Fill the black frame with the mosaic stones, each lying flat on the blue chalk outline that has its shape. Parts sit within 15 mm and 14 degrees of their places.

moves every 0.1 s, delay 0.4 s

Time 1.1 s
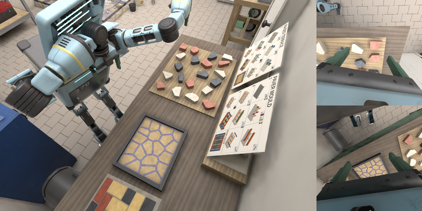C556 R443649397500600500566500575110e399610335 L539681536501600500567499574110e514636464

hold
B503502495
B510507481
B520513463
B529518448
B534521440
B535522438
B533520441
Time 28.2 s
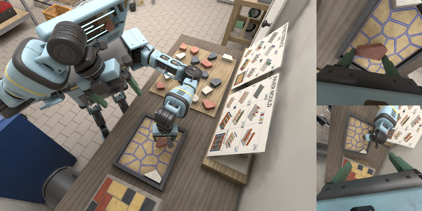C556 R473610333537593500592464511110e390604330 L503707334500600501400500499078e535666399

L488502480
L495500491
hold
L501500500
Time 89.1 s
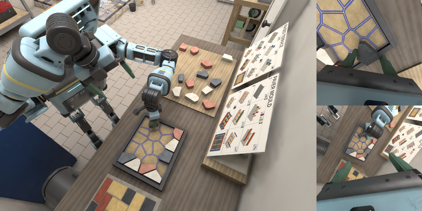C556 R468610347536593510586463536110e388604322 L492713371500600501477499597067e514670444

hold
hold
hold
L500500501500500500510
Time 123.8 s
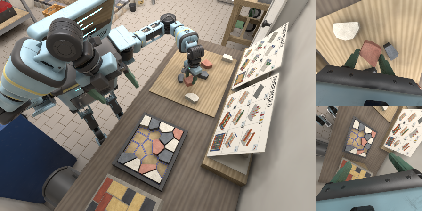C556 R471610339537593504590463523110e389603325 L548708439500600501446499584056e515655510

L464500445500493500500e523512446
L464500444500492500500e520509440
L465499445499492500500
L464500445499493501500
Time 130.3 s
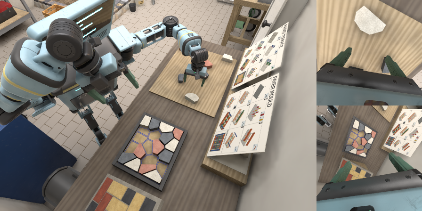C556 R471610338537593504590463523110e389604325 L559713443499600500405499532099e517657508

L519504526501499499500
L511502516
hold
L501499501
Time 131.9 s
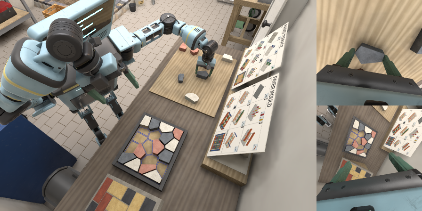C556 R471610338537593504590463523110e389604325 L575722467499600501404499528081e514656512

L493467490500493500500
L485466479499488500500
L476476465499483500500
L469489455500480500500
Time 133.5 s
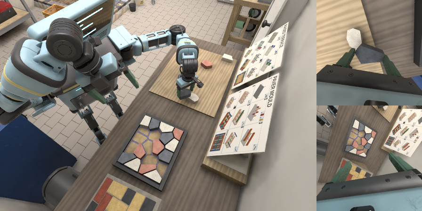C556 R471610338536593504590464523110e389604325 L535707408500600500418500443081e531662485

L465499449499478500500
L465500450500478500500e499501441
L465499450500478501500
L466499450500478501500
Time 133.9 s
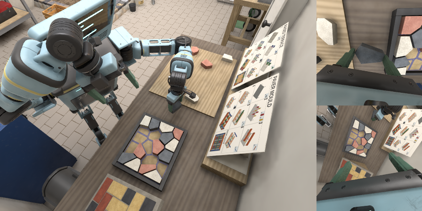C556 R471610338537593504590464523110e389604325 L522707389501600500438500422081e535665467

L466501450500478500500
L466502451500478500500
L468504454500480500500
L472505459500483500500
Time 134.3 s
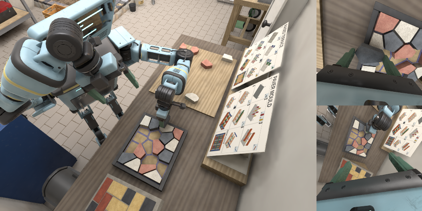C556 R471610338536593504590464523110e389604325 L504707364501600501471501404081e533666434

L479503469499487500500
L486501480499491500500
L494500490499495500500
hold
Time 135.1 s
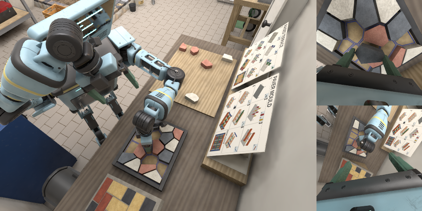C556 R471610338537593504590463523110e389604325 L486709338501600501509501400081e520667406

L500503501500499501500
L500508501500498501500
L500519500
L500526500
L500521500
L500510500
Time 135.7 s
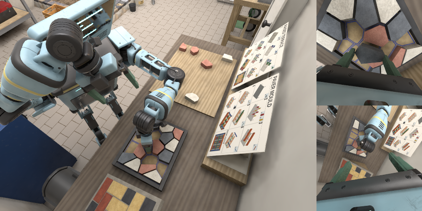C556 R471610338537593504590463523110e389604325 L486710339501600501510501400081e520668407

hold
hold
hold
L500501500500500500510
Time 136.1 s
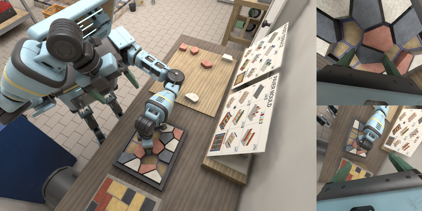C556 R471610338537593504590463523110e389604325 L486719339500600501511501401081e520673407

L500500500500500500505
hold
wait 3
L500498501
L502489503
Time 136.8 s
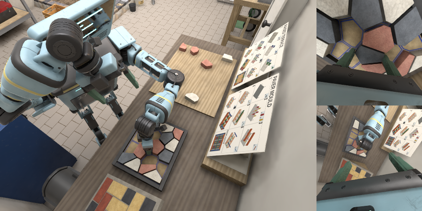C556 R471610338537593504590463523110e389604325 L486720339500600501511501401083e520673407

L505479507500502500500
L514481521500505500500
L524490537500508500486e522493537
L531496548500509500500
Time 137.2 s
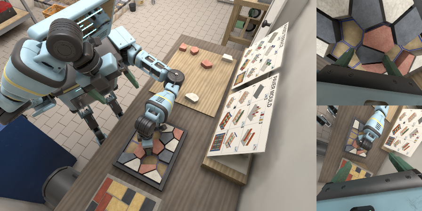C556 R471610338537593504590463523110e389604325 L486719339500600501511501401086e520673407

L533499553500510500500
L534501554500511500500
L535500554500511500500
L535500554501510499500
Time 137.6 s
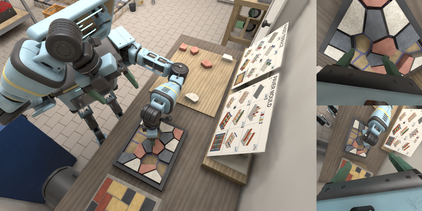C556 R471610338537593504590463523110e389603325 L496712353501600500500500400072e529669422

L535500554501510499500
L534500554501511500500
L534500554500511500500e493489563
L534500553500510500500
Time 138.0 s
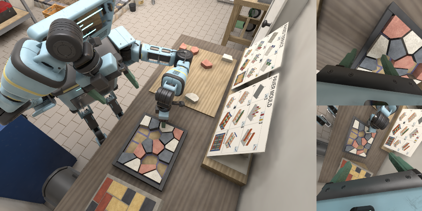C556 R471610338537593504590463523110e389604325 L511712377501600500484500401072e535669450

L535500553500510500500
L535500554501511500500
L534500553501511500500
L535500554500511499500
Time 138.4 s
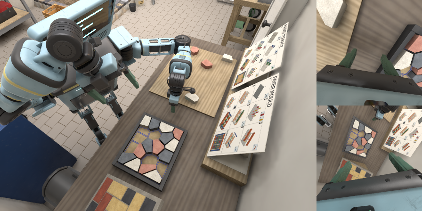C556 R471610338537593504590463523110e389604325 L527712400500600500469500405072e533665477

L535500554500511499500
L534499554501511500500
L534499553501511500500
L535500553500511500500e481494522
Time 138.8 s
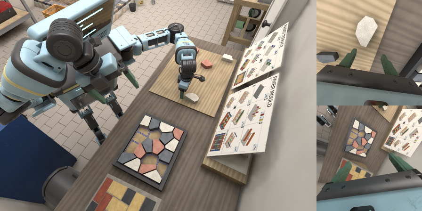C556 R471610338537593504590463523110e389604325 L542713424500600499454500411072e523660499

L535500554500511500500e483497518
L534500554501511499500e487497513
L534500554501511499500e492497508
L535501554501511500500e494498505
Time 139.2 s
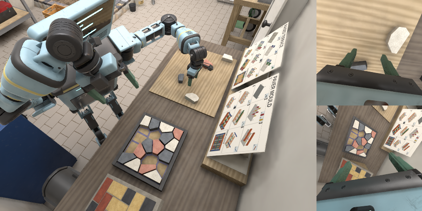C556 R471610338537593504590463523110e389604325 L555712445499600500441500419072e516656509

L534503553501510500500e500500500
L531505549501510500500e503501497
L528506542500509499500e504502496
L521505531500507499500
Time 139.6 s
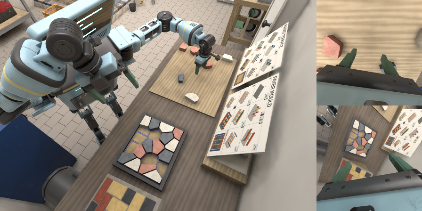C556 R471610338537593504590463523110e389603325 L573712471499600500428499431072e510655516

L515503521501505500500
L508501510
hold
L500500500
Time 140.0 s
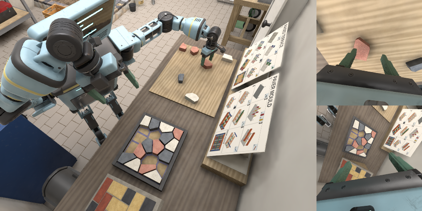C556 R471610339537593504590463523110e389604325 L584715489499600499420499440072e511655515

hold
L500502500
L500514499
L499524498
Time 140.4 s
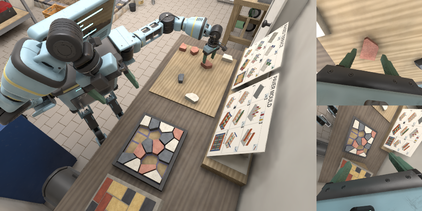C556 R471610338537593504590463523110e389604325 L587715492499600500418499442072e513656513

L499519499
L500509500499500499469
L500503500
L499500500500500500500
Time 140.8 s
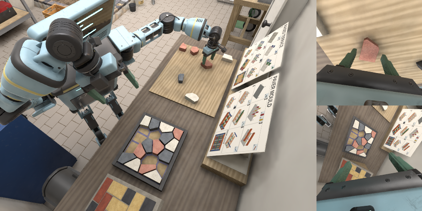C556 R471610338537593504590463523110e389604325 L586720492499600501418499442072e513656513

hold
L500498499500500500490
L500486499500500500490
L498472498500499500500
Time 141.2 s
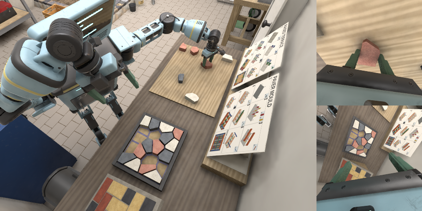C556 R471610338537593504590463523110e389604325 L586723492500600500418500442054e513656513

L490465488500498500500
L480465475500496500500e492498508
L470476462500496500500
L464490452500496500500
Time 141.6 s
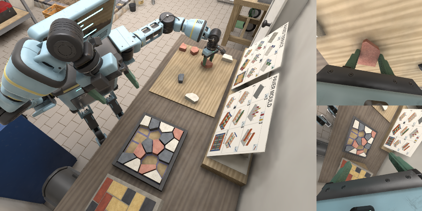C556 R471610338537593504590464523110e389604325 L586719492500600500418500442053e513656513

L461497449500495500500
L460499448499495501500
L460500448499495501500e504503497
L459501448499495501500e509505492
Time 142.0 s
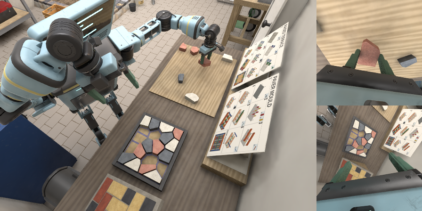C556 R471610338537593504590464523110e389604325 L574707477500600501422501437053e508654517

L460500448499495500500e513506488
L460500447500495500500
L460500447500495501500
L459500448499496501500
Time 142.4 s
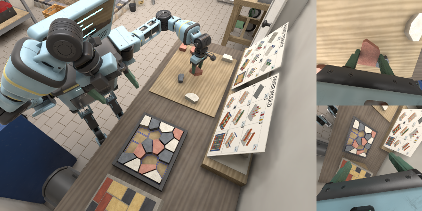C556 R471610338537593504590463523110e389604325 L559707457500600500426500432053e509654517

L459500448499496501500
L460500448500495500500
L461500449500495500500e528511452
L461499449499495501500e525509447
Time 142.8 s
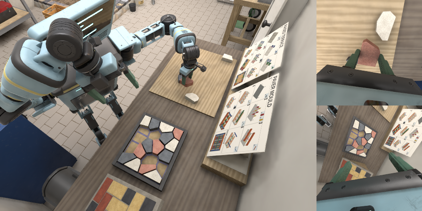C556 R471610338537593504590463523110e389604325 L539707432500600500432501427053e518657506

L460499449499495501500e522509441
L459500449500495501500e518510434
L460499448500495500500e513509431
L460499449500495500500e507507431
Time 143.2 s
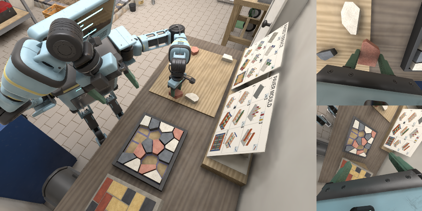C556 R471609338537593504590464523110e389604325 L523707413501600501437501423053e528661492

L460499449500495500500e501505432
L461499449500495500500e494503431
L460500449499496501500e488503435
L460501450499496501500e483495438
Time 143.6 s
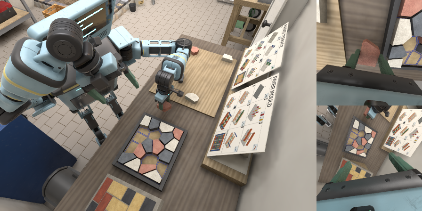C556 R471610338536593504590464523110e389604325 L503707387501600501444501417053e536666455

L463503453500496500500e481489445
L468506459500496500500e479493453
L476504469499497500500
L484502479499498500500
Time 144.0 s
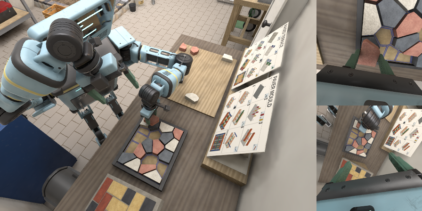C556 R471610338537593504590464523110e389604325 L486707365501600501449501414053e531666426

L493500489
hold
hold
hold
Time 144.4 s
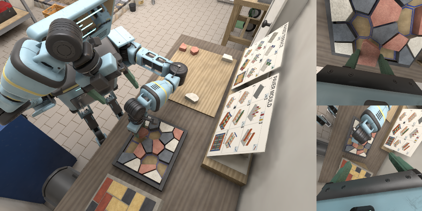C556 R471610338537593504590463523110e389603325 L475709351501600501454501411053e523665410

hold
hold
L500504500
L500509500
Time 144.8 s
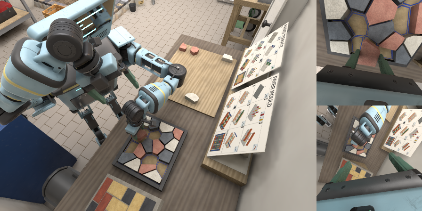C556 R471610338537593504590463523110e389603325 L474709350501600501454501411053e522665409

L500519500
L500526501
L500521501
L500510500
hold
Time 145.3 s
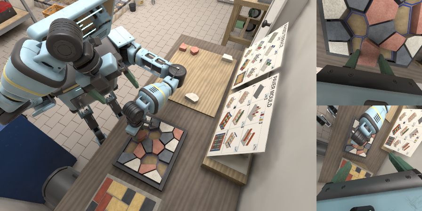C556 R471610338537593504590463523110e389603325 L474711350501600501454501411053e522666409

hold
hold
L500500500500500500510
L500500500500500500506
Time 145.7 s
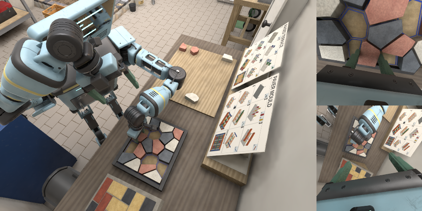C556 R471610338537593504590463523110e389603325 L474720350501600501454501411053e522670410

hold
hold
L500498500
L502488501
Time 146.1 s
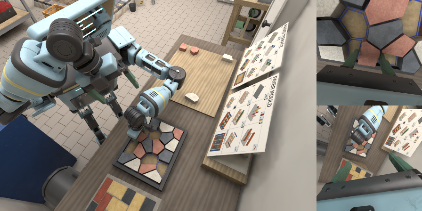C556 R471610338537593504590463523110e389603325 L474720350501600501454501411063e522670410

L506479504500498500500
L521482514500494500500
L536490524500491500509
L547496531500489500500
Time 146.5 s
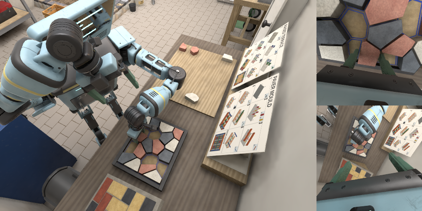C556 R471610338537593504590463523110e389603325 L475718350501600501454501411059e522669410

L551499535500488500500
L550500538501488500500e518496557
L548501539501488500500e513495556
L547500541500488500500e508496557
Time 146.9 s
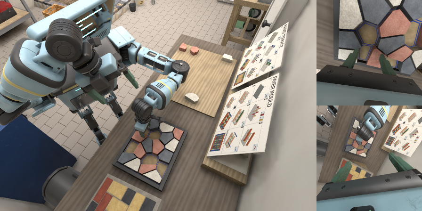C556 R471610338537593504590463523110e389603325 L489713359501600500465501406068e530667424

L546499543500488500500e504496558
L544500545501488500500
L542501546501488500500
L540500548500488500500
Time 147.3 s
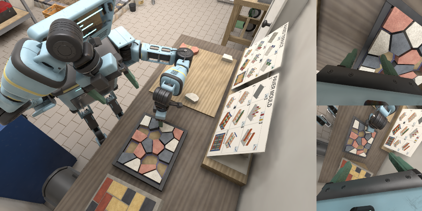C556 R471610338537593504590463523110e389604325 L508713374501600501480501402068e535666442

L537500550500488500500
L535500552500488499500
L533500553500487499500
L529499554501488500500
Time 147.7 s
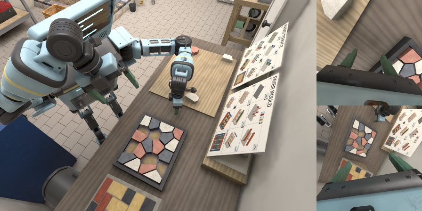C556 R471610338537593504590463523110e389604325 L527713394500600501499501400068e535664467

L526500556501488500500
L523500557500488500500
L520500558500488500500
L517500560500488500500e470493536
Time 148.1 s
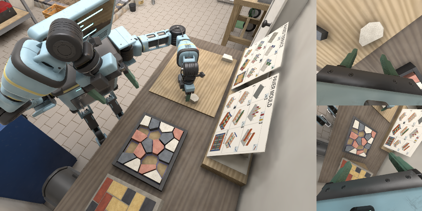C556 R471610338537593504590463523110e389604325 L543713420500600501520501402068e526661495

L514500561501488500500e469493532
L511500561500487500500e468492529
L508500562500487500500e467492527
L504499562501488500500e467494524
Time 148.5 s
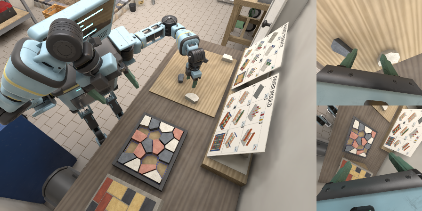C556 R471610338537593504590463523110e389604325 L553713446499600500538501407068e514657512

L501500562501488500500e467494521
L499500561500488500500e468495518
L497499562500488500500e468496516
L494500562501488500500e469496514
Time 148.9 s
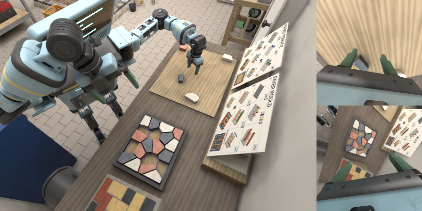C556 R471609338537593504590463523110e389603325 L556713469499600500553500415068e503654522

L491500562501488500500e470497512
L489501561500488500500e472497510
L487502560500488500500e475499508
L487504555500489500500e477502507
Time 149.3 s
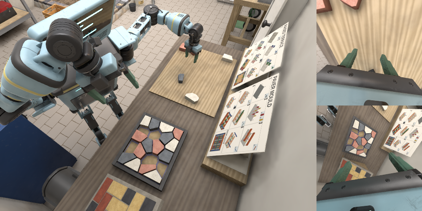C556 R471610338537593504590463523110e389604325 L555713500499600500569501428068e485652532

L487506549501490500500e482502505
L490505537501492500500
L493502524500495500500
L496501512
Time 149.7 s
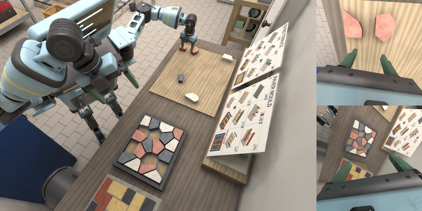C556 R471610338537593504590463523110e389604325 L550714526499600499581500441068e474652535

L499501504501499500500
hold
hold
L500513499
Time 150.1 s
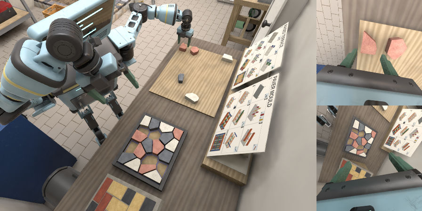C556 R471610338537593504590463523110e389604325 L546715538499600499585501448068e470652536

L501524499
L501520499500499500500e502510500
L500510500500499500469e500506500
hold
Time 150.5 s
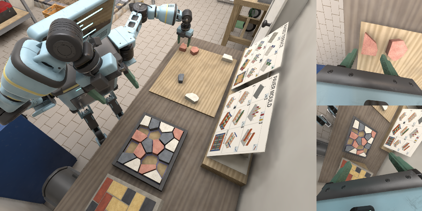C556 R471610338537593504590463523110e389603325 L547717538499600500586501449068e471652536

hold
hold
L501498500500500500490
L500486500500500500490
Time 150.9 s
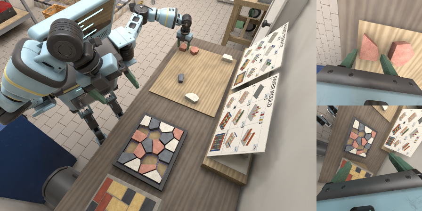C556 R471610338537593504590463523110e389604325 L547723537499600500586501449053e471655536

L500473498500501500490
L503464487500507500500e501489499
L507464473500514500500e505491498
L511476456500520500500e511495497
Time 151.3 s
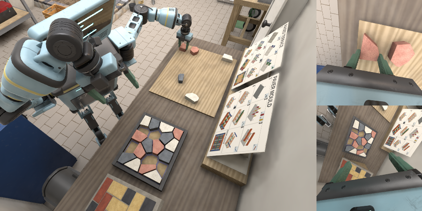C556 R471610339537593504590463523110e389604325 L547722537499600500586501449050e471654536

L513489443500523500500e519498495
L514496436500524500500e525500493
L512499435500524500500e528502491
L510500436500523500500e530503489
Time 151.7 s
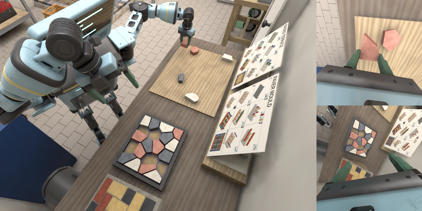C556 R471610338537593504590463523110e389604325 L549707526499600500575501434050e473650535

L508500436500523500500e533504486
L506500436499524500500e534505484
L505500435499524500500e534506482
L504499434499524500500e538508477
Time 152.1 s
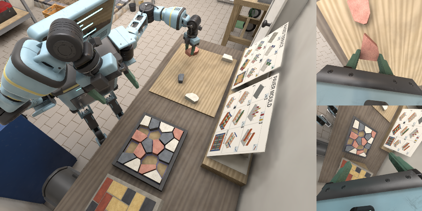C556 R471610338536593504590464523110e389604325 L555707498499600501547501411050e485650531

L501500435500523500500
L500499435500524499500
L497500436500524500500
L495499435499523500500
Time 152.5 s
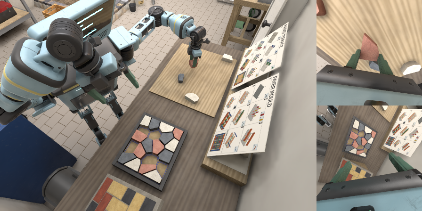C556 R471610338537593504590464523110e389604325 L556707473499600501516501401050e497652526

L494500436500523500500
L492500437500524500500
L490499436499524500500
L488499437499523500500
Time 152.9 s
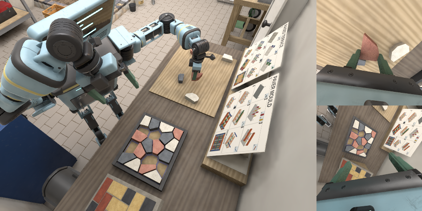C556 R471610338537593504590464523110e389603325 L556707445499600501480501402050e513656512

L486499437500523500500e521508448
L485500437500523500500e518504443
L483499438500523499500
L480499439499524500500
